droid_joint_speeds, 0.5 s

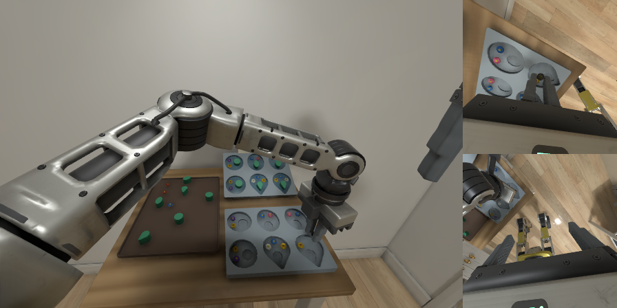R joints 140 37 -102 102 -47 101 -115, 344 -138 333, 0 0 -100, 0 -100 0, 110. L joints 101 7 -109 80 104 -75 24, 458 -18 56, 0 0 -100, -72 -69 -1, 14. Torso joints 331. Base. Camera 121 40 430, 78 39 -49, 44 -90 0

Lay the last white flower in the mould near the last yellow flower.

[0.00, 0.00, 0.00, 0.00, 0.00, 0.00, 0.00, 0.00, -0.03, -0.06, 0.00, -0.06, -0.01, -0.01, 0.02, 0.88, 0.000, 0.000, 0.000, 0.000]
